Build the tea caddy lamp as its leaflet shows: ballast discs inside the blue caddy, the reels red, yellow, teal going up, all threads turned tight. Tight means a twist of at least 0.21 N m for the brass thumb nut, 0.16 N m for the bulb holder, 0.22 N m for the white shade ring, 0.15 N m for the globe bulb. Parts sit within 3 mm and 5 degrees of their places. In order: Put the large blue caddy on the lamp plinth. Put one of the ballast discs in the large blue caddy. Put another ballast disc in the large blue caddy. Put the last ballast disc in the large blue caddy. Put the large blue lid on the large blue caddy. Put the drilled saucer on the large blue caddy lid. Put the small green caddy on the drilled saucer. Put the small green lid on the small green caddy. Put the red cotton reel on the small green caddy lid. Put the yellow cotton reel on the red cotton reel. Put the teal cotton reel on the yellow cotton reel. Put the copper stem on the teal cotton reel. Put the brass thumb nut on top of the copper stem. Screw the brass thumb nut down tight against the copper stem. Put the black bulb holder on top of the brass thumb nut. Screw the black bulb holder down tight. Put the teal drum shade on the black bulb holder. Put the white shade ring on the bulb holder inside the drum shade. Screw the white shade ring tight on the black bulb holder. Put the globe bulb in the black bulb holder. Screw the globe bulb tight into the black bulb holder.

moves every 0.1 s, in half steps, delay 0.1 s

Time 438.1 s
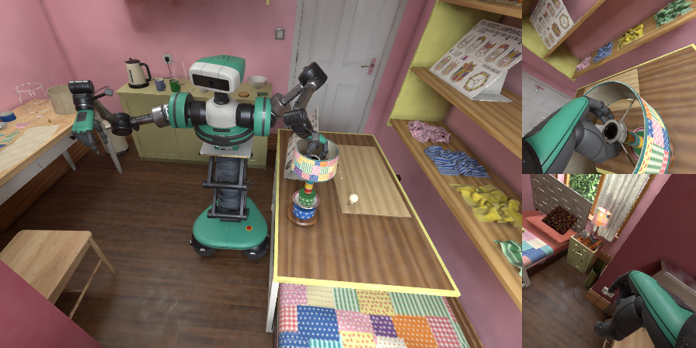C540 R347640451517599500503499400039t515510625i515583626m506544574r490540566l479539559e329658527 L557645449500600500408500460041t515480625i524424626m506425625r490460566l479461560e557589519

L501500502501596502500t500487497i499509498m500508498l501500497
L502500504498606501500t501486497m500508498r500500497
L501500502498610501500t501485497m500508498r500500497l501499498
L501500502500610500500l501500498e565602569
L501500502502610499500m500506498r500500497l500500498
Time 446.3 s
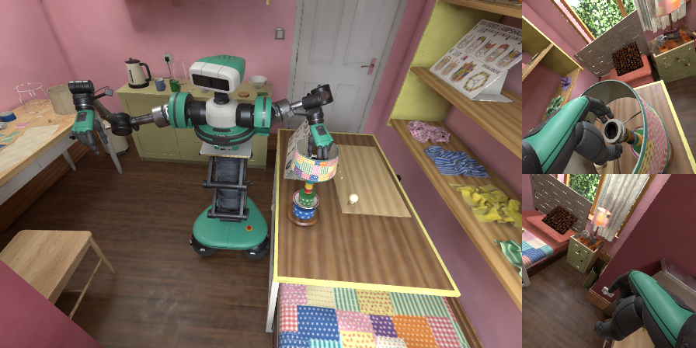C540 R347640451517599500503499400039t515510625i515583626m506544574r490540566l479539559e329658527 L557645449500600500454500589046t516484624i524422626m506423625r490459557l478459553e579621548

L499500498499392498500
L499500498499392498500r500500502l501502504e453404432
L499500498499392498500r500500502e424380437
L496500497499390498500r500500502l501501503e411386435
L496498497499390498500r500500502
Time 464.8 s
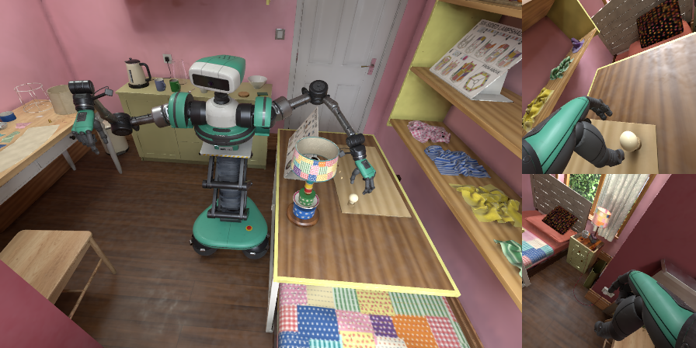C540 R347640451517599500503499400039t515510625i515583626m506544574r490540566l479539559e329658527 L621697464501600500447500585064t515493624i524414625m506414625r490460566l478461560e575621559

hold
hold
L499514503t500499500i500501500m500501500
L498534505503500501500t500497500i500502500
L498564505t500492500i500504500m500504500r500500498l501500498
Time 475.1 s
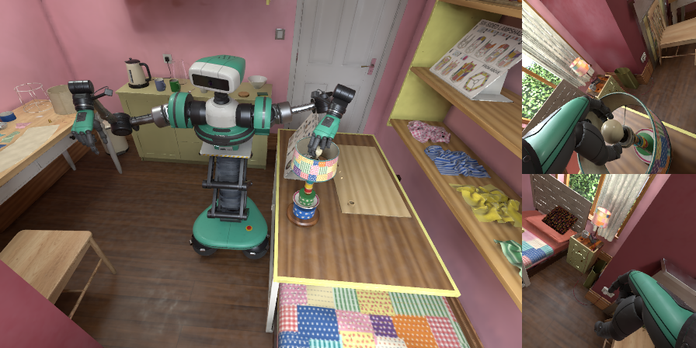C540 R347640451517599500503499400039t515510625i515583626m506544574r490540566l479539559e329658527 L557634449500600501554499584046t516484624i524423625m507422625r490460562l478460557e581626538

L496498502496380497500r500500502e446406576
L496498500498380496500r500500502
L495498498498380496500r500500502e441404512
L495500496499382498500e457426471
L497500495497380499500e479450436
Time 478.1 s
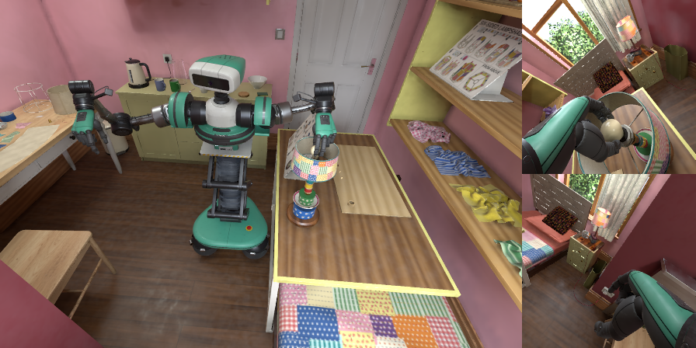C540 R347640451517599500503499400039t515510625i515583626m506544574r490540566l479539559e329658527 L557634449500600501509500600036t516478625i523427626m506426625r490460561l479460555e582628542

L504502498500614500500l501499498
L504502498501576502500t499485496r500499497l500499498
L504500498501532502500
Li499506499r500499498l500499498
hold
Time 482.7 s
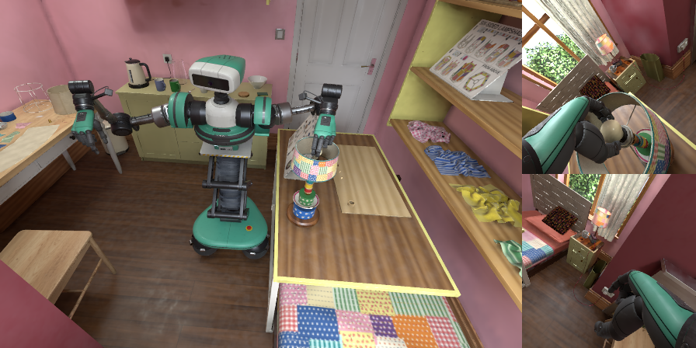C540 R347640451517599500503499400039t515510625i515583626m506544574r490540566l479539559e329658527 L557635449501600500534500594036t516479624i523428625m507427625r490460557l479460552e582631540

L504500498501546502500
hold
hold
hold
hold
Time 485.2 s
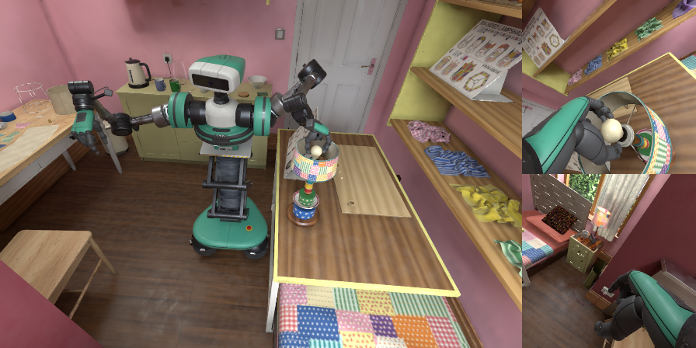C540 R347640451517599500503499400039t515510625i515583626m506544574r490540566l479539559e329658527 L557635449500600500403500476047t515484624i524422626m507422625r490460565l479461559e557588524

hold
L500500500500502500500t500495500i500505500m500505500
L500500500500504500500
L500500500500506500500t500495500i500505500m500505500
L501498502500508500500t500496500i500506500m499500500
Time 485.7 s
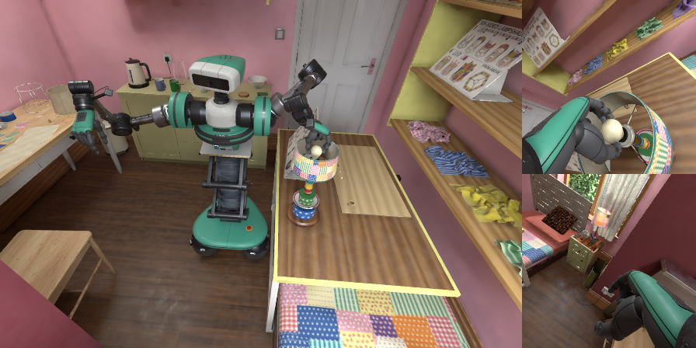C540 R347640451517599500503499400039t515510625i515583626m506544574r490540566l479539559e329658527 L557635449500600500403500477040t515481625i524426626m507425625r490460566l479461559e557588524

L500498500500526500500t500495499i500503499m500502499r500500499
L500500500500556500500t500490498i500505499m500505499r500500497l500500498
L501500502501582502500t500487497i499505498m500506498
L501500502501596502500t500490498i499504499m500504499r500500497l501500497
L501500502501602502500t500490498i499505499m500505499r500500497
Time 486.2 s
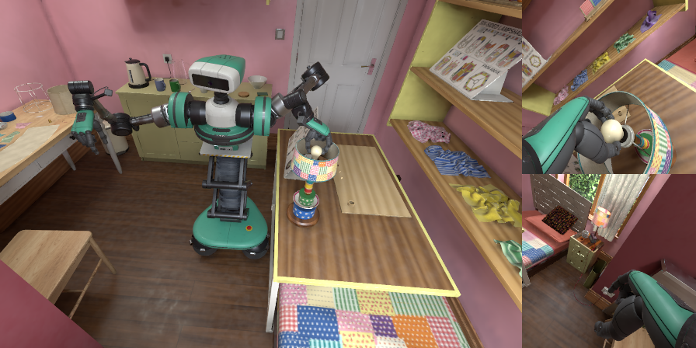C540 R347640451517599500503499400039t515510625i515583626m506544574r490540566l479539559e329658527 L557635449500600501401500511037t516479624i524427625m506427625r491460564l479461558e564593531

L501500502500604500500t500488498i499506499m500505499l501500498e568610545
L501500502500606500500t500486497m500506498r499500497l500500498
L503500501501606502500t499486497i500507499l500500498e547612522
L502500499501606502500r500500497l500500498
L503500501501604502500m500505499r500499497l500499498
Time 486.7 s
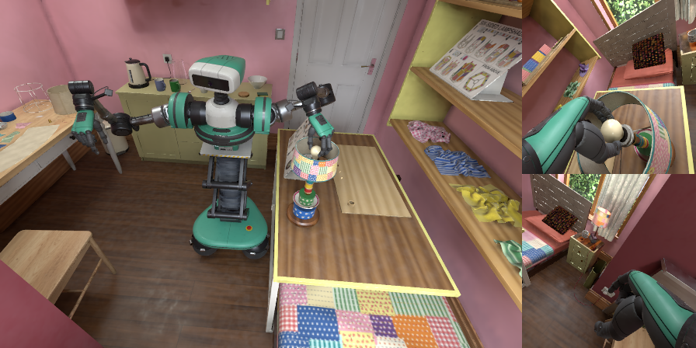C540 R347640451517599500503499400039t515510625i515583626m506544574r490540566l479539559e329658527 L557635449500600501447499585037t516479624i524428625m506428625r490460560l479461555e579620540

L503500501500606500500
L503500501501606502500
L502500499501606502500i499506499r500499499l500499498
L504500498501604502500
L504500498500584500500
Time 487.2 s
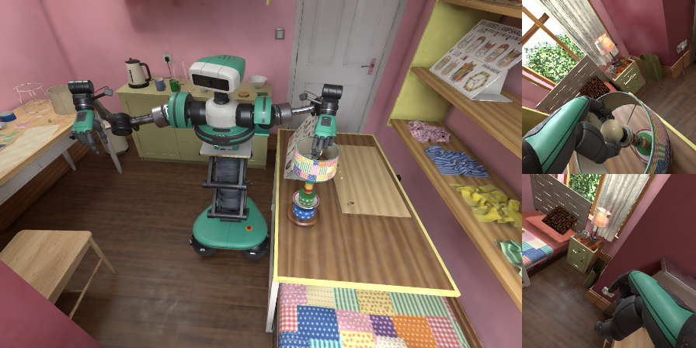C540 R347640451517599500503499400039t515510625i515583626m506544574r490540566l479539559e329658527 L557635449500600500535500594037t516479624i524428625m506427625r490459557l479459552e583632539

L503500501500546500500r499499499
L503500501
hold
hold
L502500499503496501500t499490498i499504499m500504499
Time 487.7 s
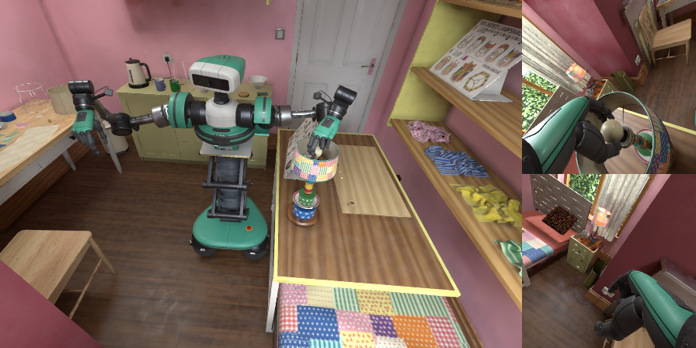C540 R347640451517599500503499400039t515510625i515583626m506544574r490540566l479539559e329658527 L557635449500600499568500574037t516479624i524428625m506428625r490458556l478459551e583635532

L502500499503488501500t500497500i500502500m500501500
L502498499502456499500t500501500i500499500m500499500
L501500502501424497500t500501500i500498500
L499498503499402498500t500501500i500498500m500498500
L499498503499396498500t500502500i500498500m500497500
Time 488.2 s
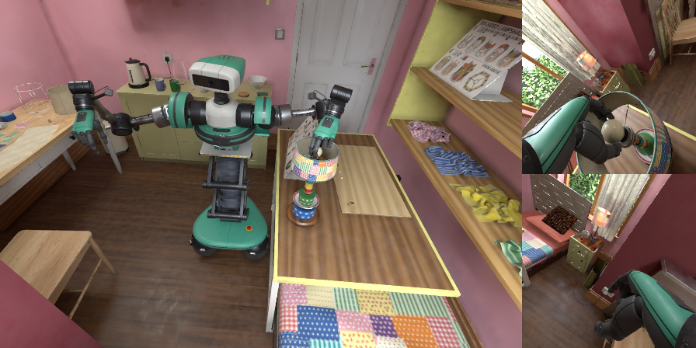C540 R347640451517599500503499400039t515510625i515583626m506544574r490540566l479539559e329658527 L557635449500600501546499589040t516481624i524426625m507426625r490458556l478459551e583633537

L498498501499394498500t500503500i500497500m500497500
L498500501499394498500r500501502l500501501
L497500499497394499500r501503503l501503503
L500500500497394499500m500499500r500501506l501502505e479430475
L500498500499396498500r500501504
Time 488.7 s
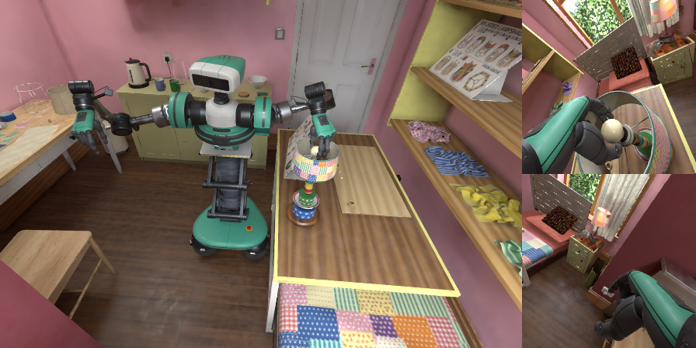C540 R347640451517599500503499400039t515510625i515583626m506544574r490540566l479539559e329658527 L557635449500600501458499591046t516484624i524423625m507423625r490459558l478460552e581623541

L497498499499396498500t499500500r500500503
L497500499500396500500r500500502l500500502e419368469
L499500498499394498500r500500502
L499498498499394498500r500500502l500500502
L499500498497402499500r500500502
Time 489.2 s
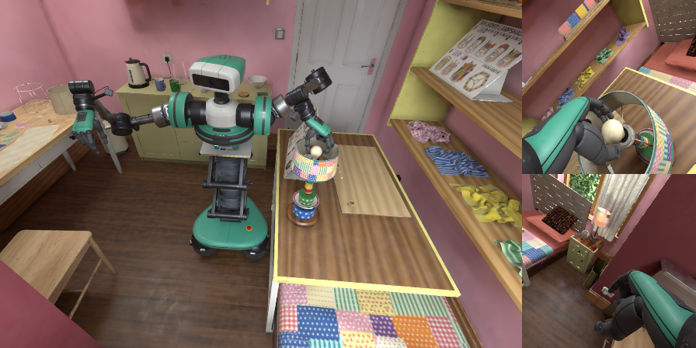C540 R347640451517599500503499400039t515510625i515583626m506544574r490540566l479539559e329658527 L557635449500600501403500523047t515484624i524423625m507422625r490460563l479461557e566595533

L502500499498436501500r500500502l501500502
L503500501500474500500
Lr500500501l500500501
L501500502500500500500
hold
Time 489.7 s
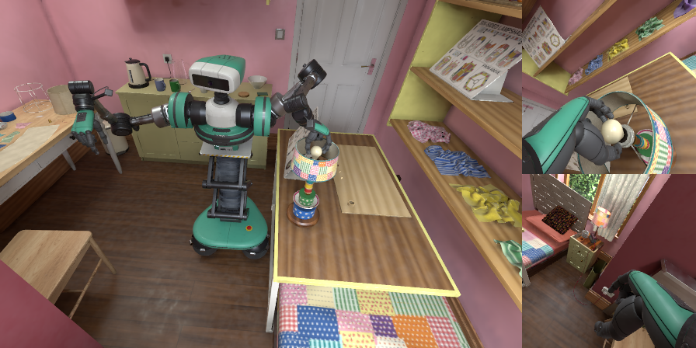C540 R347640451517599500503499400039t515510625i515583626m506544574r490540566l479539559e329658527 L557635449500600501403500476047t515484624i524423625m507422625r490460566l479461559e557588524

hold
L500500500500504500500t500495500i499505500m500505500
L500498500500506500500
L501498502500508500500t500495500i500505500m500505500
L500498500500512500500t500499500i500502500m500502500
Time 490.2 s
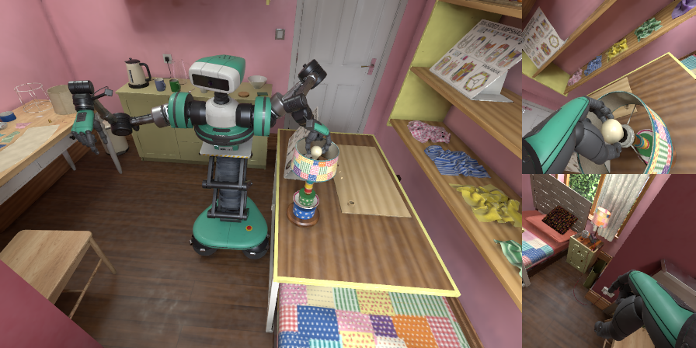C540 R347640451517599500503499400039t515510625i515583626m506544574r490540566l479539559e329658527 L557635449500600500402500478040t515481624i524426625m507426625r490460566l478461559e557588524

L500500500500540500500t500495499
L500500500501570502500t501489498i499504499m500504499r500500497l501499498
L501500502501592502500t501488498i499506499m500505498
L501500502501600502500t500491498i499505499r500500497l501499497
L501500502499604503500t500490498i500506499r500500497
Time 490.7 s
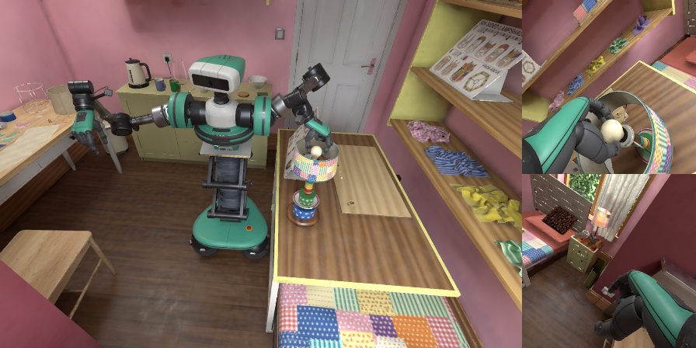C540 R347640451517599500503499400039t515510625i515583626m506544574r490540566l479539559e329658527 L557635449500600501402500520037t516479624i523427625m506427625r490460564l479460558e565595532

L501500502501604502500t500488498m500505499r500500497l500500498
L501500502500604500500t499487498i500506499r500500497l500500498e555620525
L500500500500606500500t499486498i499508499m500507499r500500497l500500498e534596520
L500500500500606500500t499486497l500499498
L503500501501606502500r500499497l500499498
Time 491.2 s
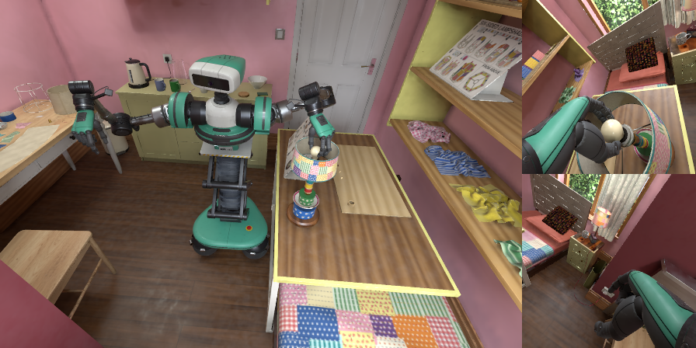C540 R347640451517599500503499400039t515510625i515583626m506544574r490540566l479539559e329658527 L557635449500600500455500589036t515479624i524428625m506427625r490460560l479460554e580622541

L503500501501606502500
L503500501500606500500l500499498
L503500501500604500500
L504500498500598500500r500499499
L502500499501566502500
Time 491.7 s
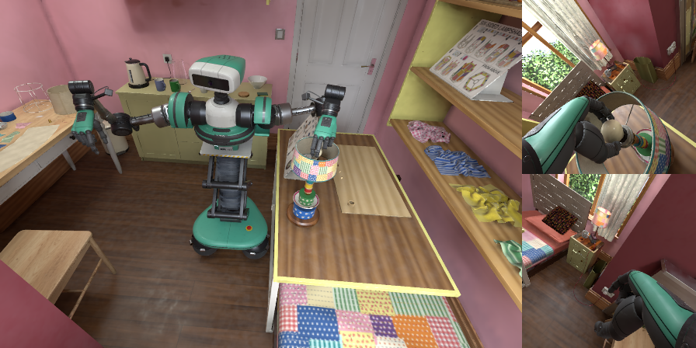C540 R347640451517599500503499400039t515510625i515583626m506544574r490540566l479539559e329658527 L557635449500600500543500590036t515479624i524428626m506428625r490459557l478458552e583632539

L503500501
Lr499498499
L503500501501500497500
Lt499488498i499506499m500505499
Lt499490498i499505499m500504499
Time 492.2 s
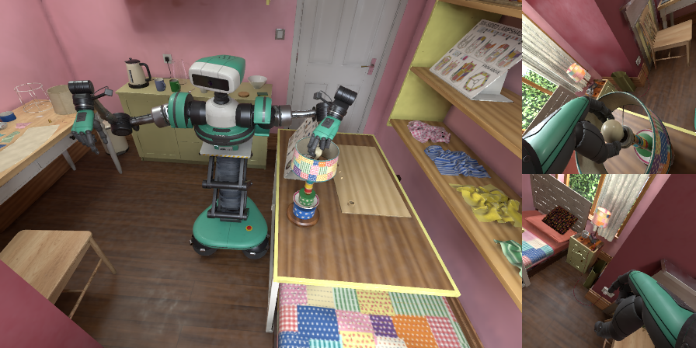C540 R347640451517599500503499400039t515510625i515583626m506544574r490540566l479539559e329658527 L557635449500600500567500574036t516479624i524428626m507428625r490457556l478458551e583635532

L503500501500498500500t499495499i500503499m500502499
L503500501500494500500t500499500i500501500m500501500
L503500501502470499500t500501500i500499500m500499500
L500500500502432499500t500502500i500499500m500499500
L498500501502400499500t500502500i500498500m500498500
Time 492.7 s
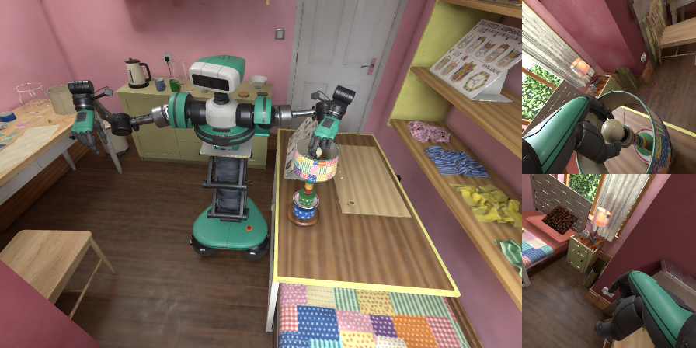C540 R347640451517599500503499400039t515510625i515583626m506544574r490540566l479539559e329658527 L557635449500600501557499582039t515481624i524426626m507427626r490457556l478458551e583634534

L497498504499384498500t500503500i500498500m500497500
L496498502498378496500t500503500i499496500m500496500
L496498500496378497500
L496500497496384497500r500500503l501502503e493462463
L502500499499392498500r500502506l500501503e479430466
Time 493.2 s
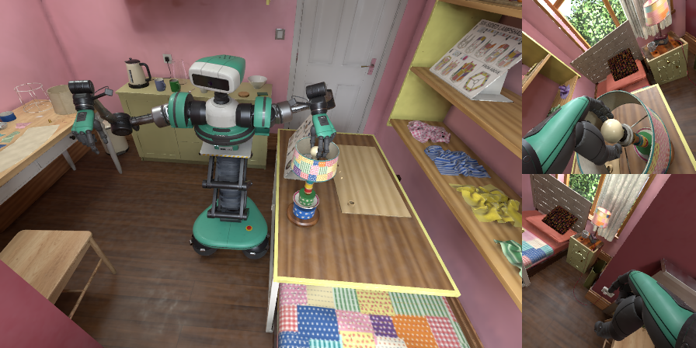C540 R347640451517599500503499400039t515510625i515583626m506544574r490540566l479539559e329658527 L557635449500600500462500592047t515484624i523422626m507422626r490457556l478458551e581625542

L500500500500398500500i500501500r501504505l501502505
L498498501499394498500r500502505l500501503
L496498500499394498500r500499503e425376464
L496500497499428498500r500499503l500500502
L498500496498468501500r500500502
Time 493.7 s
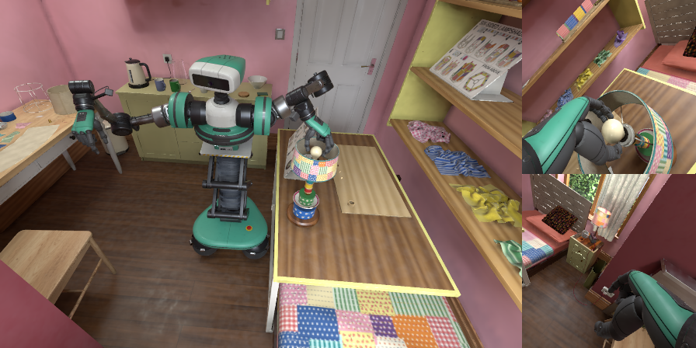C540 R347640451517599500503499400039t515510625i515583626m506544574r490540566l479539559e329658527 L557635449500600501404500527047t515485624i523422626m507422626r490459563l478461556e570601534

L503500501498494501500
Lr500500502l501500502
Lr500500501
hold
Lt500497500i500503500m500503500
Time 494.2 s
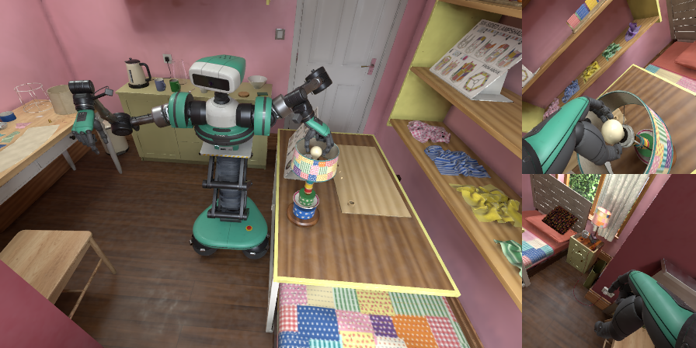C540 R347640451517599500503499400039t515510625i515583626m506544574r490540566l479539559e329658527 L557635449500600500402500521047t515485624i523422626m507422626r490459566l479461559e567597532

L499500498500504500500t500495500i500505500m500505500
L500500500501506502500t500495500i500505500m500505500
L501500502501508502500t500495500i500506500m500505500
L501500502500508500500t500496500i500501500m500501500
L500500500500518500500t500496499i500503499m500503499
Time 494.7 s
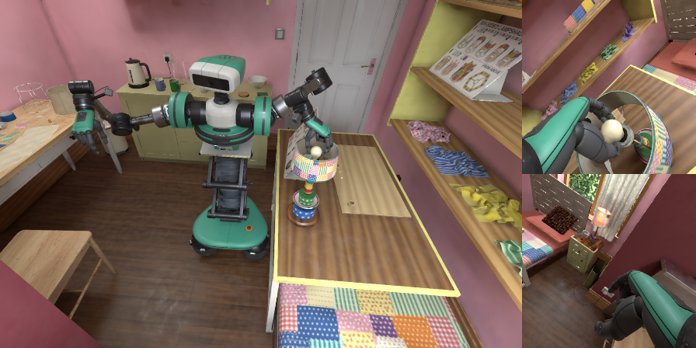C540 R347640451517599500503499400039t515510625i515583626m506544574r490540566l479539559e329658527 L557635449500600500403500525038t516480625i524427626m507427626r490459566l479461559e568598532

L500500500500526500500t500488498i499506499m499506498r500500498l500500498
L500500500500538500500t500481496i499511498m499510497r500500497
L501500502500544500500t500480495l501500497
L501500502500546500500t500479495i499512497m500511497r500500497e528548521
L501502502500546500500r500500497l501499498
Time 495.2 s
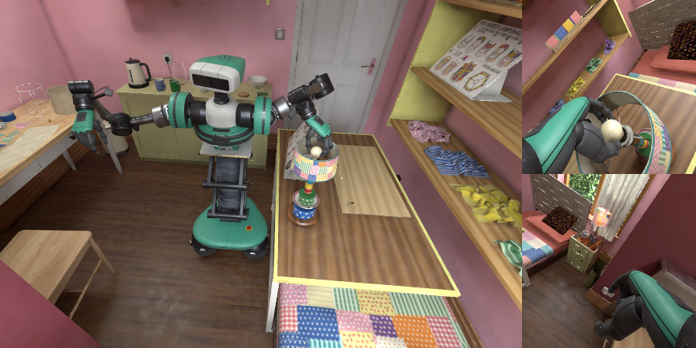C540 R347640451517599500503499400039t515510625i515583626m506544574r490540566l479539559e329658527 L557635449500600500414500551036t516479624i524428626m506428625r490459563l479461557e573605536

L500502500500548500500l500500498
L500502500501548502500r500500497l500500498
L501502502501546502500
L501502502500546500500r500499497l500499498e517548511
L501502502500548500500
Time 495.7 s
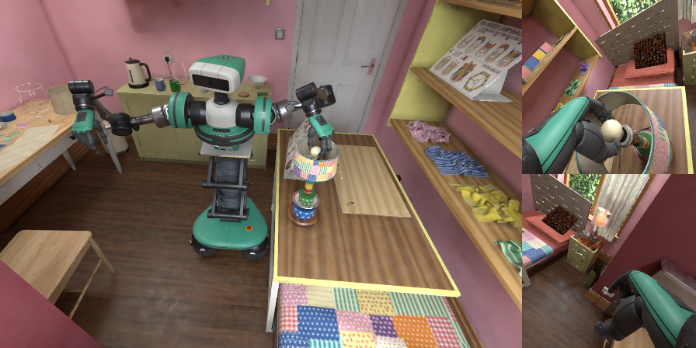C540 R347640451517599500503499400039t515510625i515583626m506544574r490540566l479539559e329658527 L557636449500600500441500581035t516479624i524429625m506428625r490460559l479460554e579619539

L503502501501548502500
L503504501501546502500r499499498l500499498
L503504501500544500500
L503502501500528500500
hold
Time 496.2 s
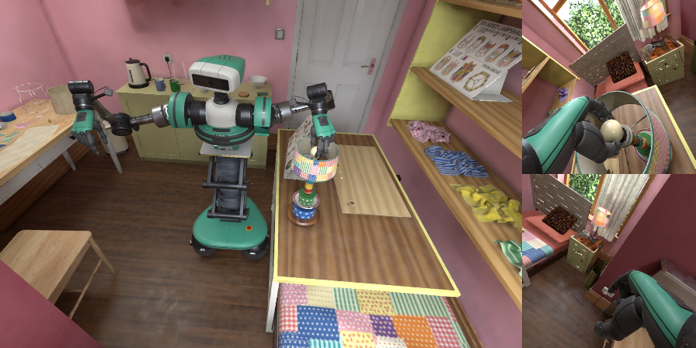C540 R347640451517599500503499400039t515510625i515583626m506544574r490540566l479539559e329658527 L557636449500600500478500597035t516479624i524429625m506428625r490458556l478459551e581626542

hold
hold
L503504501502518499500
L503504501502534499500
L503504501501544502500
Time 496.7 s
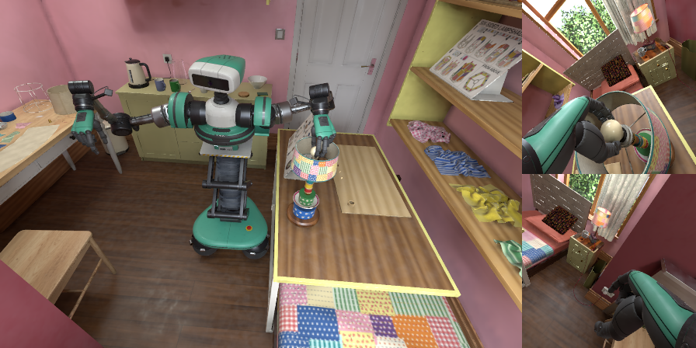C540 R347640451517599500503499400039t515510625i515583626m506544574r490540566l479539559e329658527 L557636449501600500487500599035t516479624i524429625m506428625r490458556l478459551e581627543

L503504501501544502500
L503504501501546502500
L502504499503546501500
L504504498501544502500
L504504500501544502500
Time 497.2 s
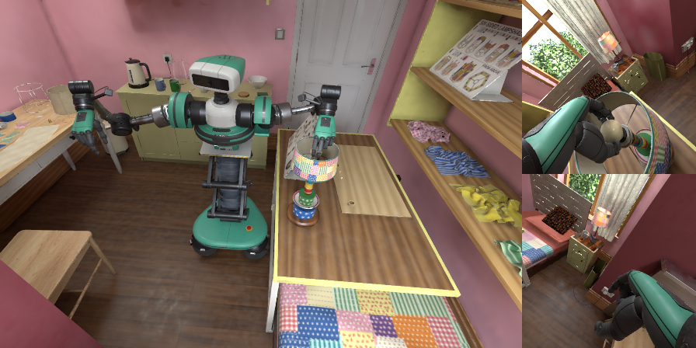C540 R347640451517599500503499400039t515510625i515583626m506544574r490540566l479539559e329658527 L557636449500600500526500597035t516479624i524429625m506428625r490458556l478459551e582630542

L504504500500544500500
L503504501502546499500
L503504501503546501500t497479495i499511498m500509498r500499500
L502504499503544501500
L503504501501528502500
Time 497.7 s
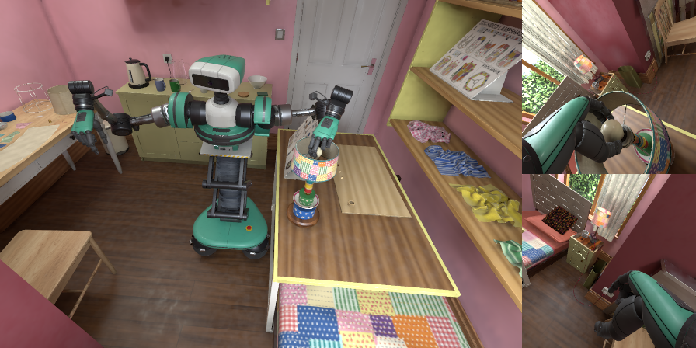C540 R347640451517599500503499400039t515510625i515583626m506544574r490540566l479539559e329658527 L557636449500600500560500580035t518479625i523428625m506429625r490458556l478459551e583634536

L503504501500512500500t495479495
hold
L501504502502502499500t493479494m501508497
hold
L501502502
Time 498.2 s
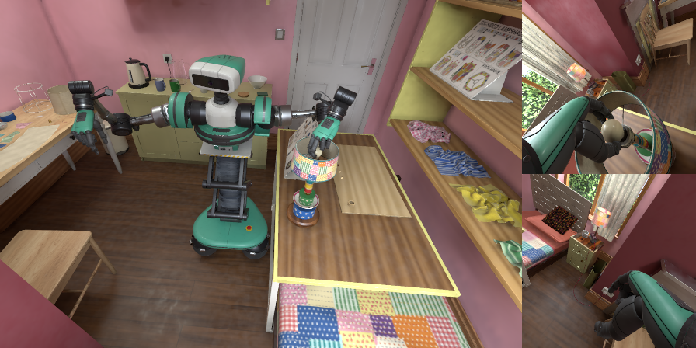C540 R347640451517599500503499400039t515510625i515583626m506544574r490540566l479539559e329658527 L557636449500600499567501574035t515479624i524428626m506429625r490457556l478459551e583635533

hold
Lt499490498i499506499m500504499
Lt501500500i499500500m500501500
L500500500t500501500i500499500m500499500
Lt500501500i500498500m500498500
Lt500501500i500498500m500498500
L501500502t500502500i500497500m500497500
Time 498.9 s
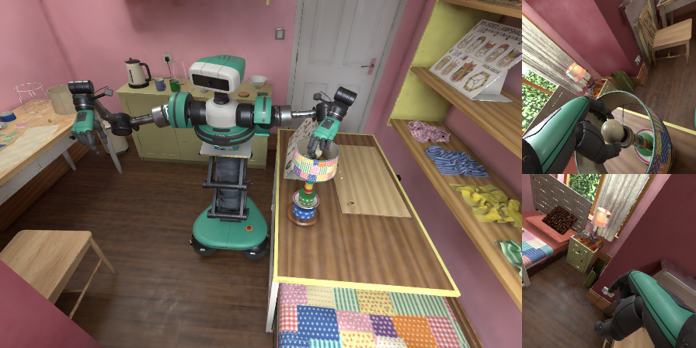C540 R347640451517599500503499400039t515510625i515583626m506544574r490540566l479539559e329658527 L557636448500600500567500574039t515481624i523426626m506428625r490457556l478459551e583635532

Lt500508500i500492500m500492500r500501502l500500502
Lm500492500r500502506l500501503
Lr500501505l501502506
Lm500497500r500501503
R500496500 L501496502r500500502l500500503
